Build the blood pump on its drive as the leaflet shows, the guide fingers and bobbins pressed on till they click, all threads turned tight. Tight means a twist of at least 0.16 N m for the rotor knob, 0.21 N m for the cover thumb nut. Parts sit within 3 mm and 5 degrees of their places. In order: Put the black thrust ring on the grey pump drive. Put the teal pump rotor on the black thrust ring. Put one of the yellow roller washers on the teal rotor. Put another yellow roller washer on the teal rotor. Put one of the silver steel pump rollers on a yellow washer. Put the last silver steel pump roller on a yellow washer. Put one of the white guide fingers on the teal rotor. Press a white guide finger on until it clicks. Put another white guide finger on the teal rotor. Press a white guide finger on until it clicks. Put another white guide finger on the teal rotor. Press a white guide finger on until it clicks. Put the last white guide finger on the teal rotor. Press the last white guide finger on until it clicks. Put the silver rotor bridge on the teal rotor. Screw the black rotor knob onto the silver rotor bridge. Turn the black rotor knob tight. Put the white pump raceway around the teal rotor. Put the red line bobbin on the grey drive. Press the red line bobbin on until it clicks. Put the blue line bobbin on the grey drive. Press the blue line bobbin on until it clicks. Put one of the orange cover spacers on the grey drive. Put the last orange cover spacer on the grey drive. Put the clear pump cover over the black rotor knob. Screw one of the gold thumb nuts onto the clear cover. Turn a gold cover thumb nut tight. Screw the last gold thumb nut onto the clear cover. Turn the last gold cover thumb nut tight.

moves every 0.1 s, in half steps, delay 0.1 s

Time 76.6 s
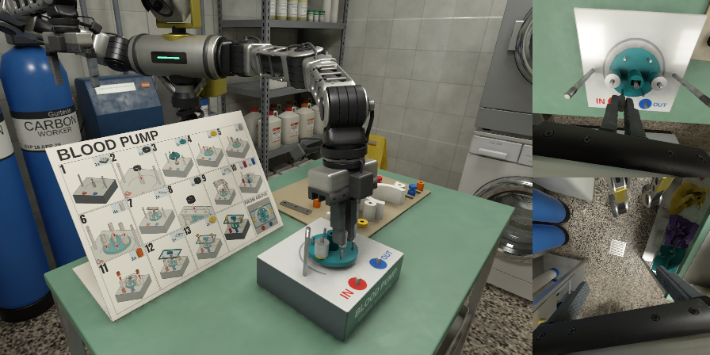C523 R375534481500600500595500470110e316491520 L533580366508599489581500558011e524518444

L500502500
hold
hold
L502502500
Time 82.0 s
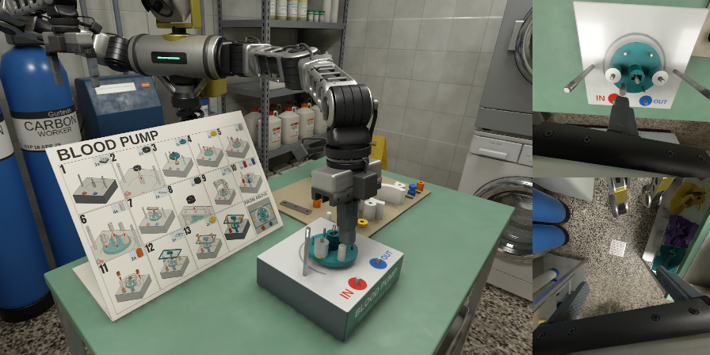C523 R375534481500600500595500470110e316491520 L534578365508599489581500558000e521518443

L521482517
L541492537
L562502554502500502500
L572512566
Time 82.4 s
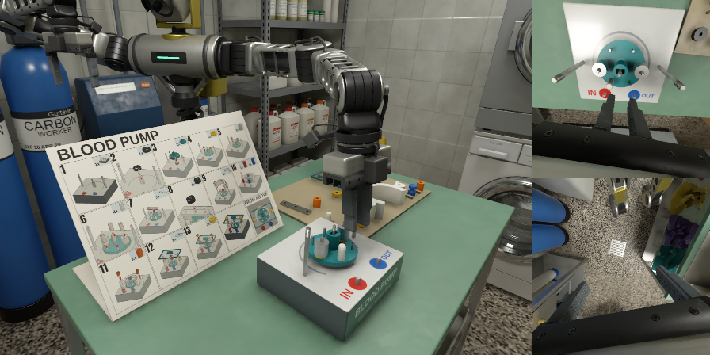C523 R375534481500600500595500470110e316491520 L541574371508599489582500558022e529515447

L576514572502500502500
L574514574504500502500
L573514576504500502500
L571516580504500502500
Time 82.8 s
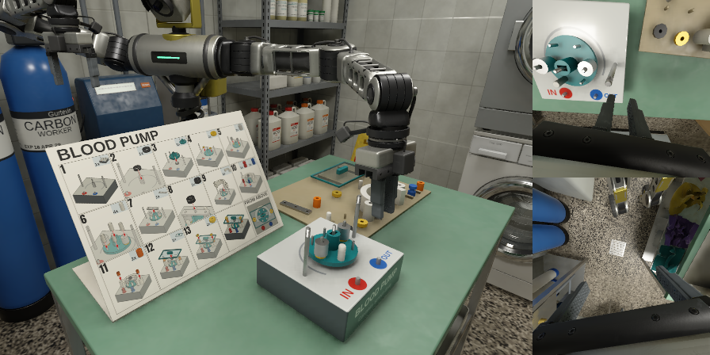C523 R375534481500600500595500470110e316491520 L557577387507599491582500558022e544516461

L567516582
L563516584502500504500
L561516586504500504500
L559516588
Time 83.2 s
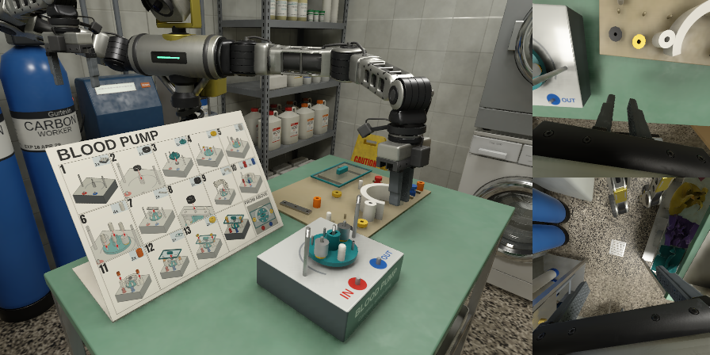C523 R375534481500600500595500470110e316491520 L572581405504600493582500558022e555518477

L555514590504500502500
Re500500500 L551514592e519514575
L547516594502500502500e517518575
L543516595502500502500e511514576
